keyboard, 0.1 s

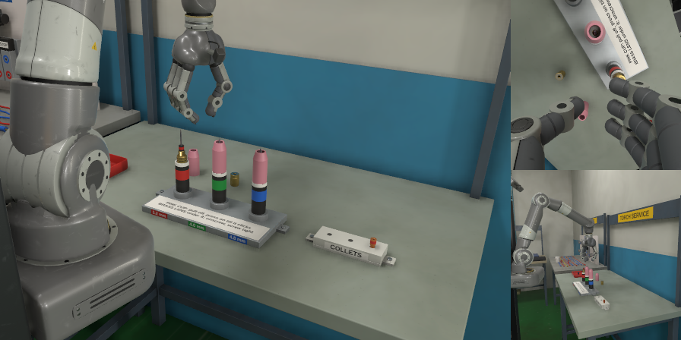R -114 349 1098, -1 100 0, -88 0 -48, 29, tips 0 -27 176, 30 25 178, 0 25 178, -30 24 178. Camera 570, 1 41 91, 100 -3 0

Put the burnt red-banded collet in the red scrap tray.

> a11 f6 s9
